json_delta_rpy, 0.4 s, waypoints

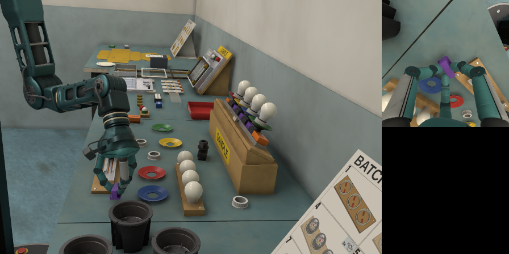R 416 -245 845, 1 0 -100, -48 88 0, 16, tips 0 -15 150, 17 10 152, -12 7 150. Base. Camera 598 -1069 1318, -2 94 -34, 100 5 7

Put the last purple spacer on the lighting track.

{"arm": {"position": {"x": -42.0, "y": 90.4, "z": 20.6}, "rotation": {"roll": -0.5, "pitch": -5.1, "yaw": 10.3}, "grip": 0.01, "thumb": {"thumb_x": 0.0, "thumb_y": 4.3, "thumb_z": -1.9}, "index": {"index_x": -12.1, "index_y": -6.8, "index_z": -5.7}, "middle": {"middle_x": 7.5, "middle_y": -4.2, "middle_z": -4.1}}}
